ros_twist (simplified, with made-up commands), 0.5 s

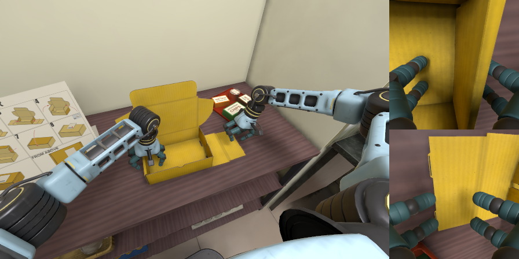R 459 -376 30, 4 34 -94, 10 93 34, 40, tips 19 -28 112, 19 28 113, -19 28 112, -19 -28 112. L 502 -14 24, 3 15 -99, 10 98 15, 66, tips 19 40 123, 19 -42 131, -19 -45 128, -19 40 123. Base. Camera 125 -35 575, 61 -28 -74, -42 -91 0

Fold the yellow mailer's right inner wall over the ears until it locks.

right_twist: {linear: {x: -0.012, y: 0.001, z: 0.007}, angular: {x: 0.00, y: 0.00, z: -0.02}}
right_gripper: {position: 0.040}
right_thumb: {thumb_x: 0.000, thumb_y: 0.000, thumb_z: 0.000}
right_index: {index_x: 0.000, index_y: 0.000, index_z: 0.000}
right_middle: {middle_x: 0.000, middle_y: 0.000, middle_z: 0.000}
right_ring: {ring_x: 0.000, ring_y: 0.000, ring_z: 0.000}
left_twist: {linear: {x: 0.000, y: -0.002, z: -0.031}, angular: {x: 0.00, y: 0.00, z: 0.00}}
left_gripper: {position: 0.050}
left_thumb: {thumb_x: 0.000, thumb_y: -0.017, thumb_z: -0.014}
left_index: {index_x: 0.000, index_y: 0.020, index_z: -0.031}
left_middle: {middle_x: 0.000, middle_y: 0.014, middle_z: -0.015}
left_ring: {ring_x: 0.000, ring_y: -0.018, ring_z: -0.014}
cmd_vel: {linear: {x: 0.000, y: 0.000}, angular: {z: 0.000}}
